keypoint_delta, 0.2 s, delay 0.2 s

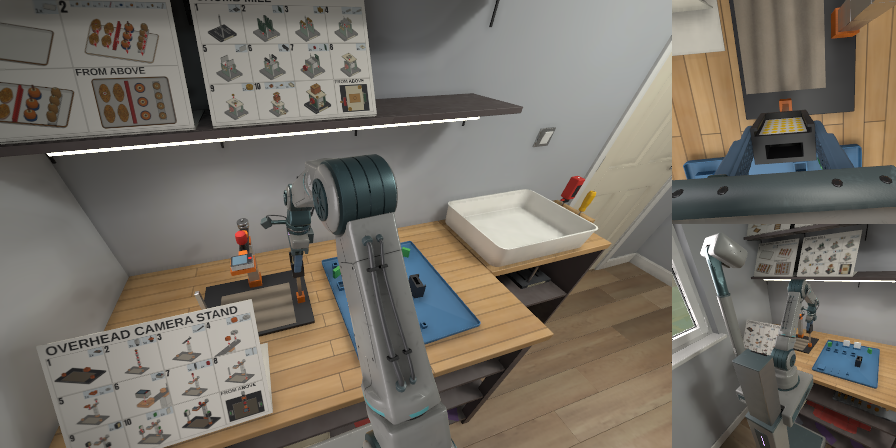R -124 569 585, -13 99 -4, -28 0 96, 58. Base. Camera 775, 0 59 81, 100 0 0

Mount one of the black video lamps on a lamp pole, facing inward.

R501506502496499510502499491 B500500500
